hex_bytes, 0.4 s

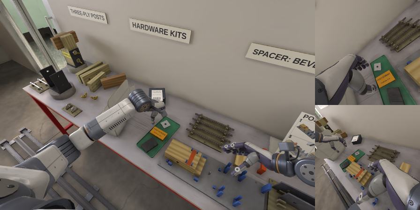R 272 535 233, -76 65 -7, 12 24 96, 96, tips 15 -11 124, 21 103 125, 4 104 125, -12 105 122, -28 103 103. L 1 587 483, -2 100 1, -58 0 -82, 64, tips 15 -7 124, 21 -86 126, 4 -86 125, -12 -86 122, -28 -89 109. Base. Head 17 46. Camera 759, 0 72 70, 100 0 0

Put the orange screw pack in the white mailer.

80080080080080080000080080080080080080080080080080080080080080080088A7BEBBD806828805562800800800800800800800800800800800800800800800800800800800800
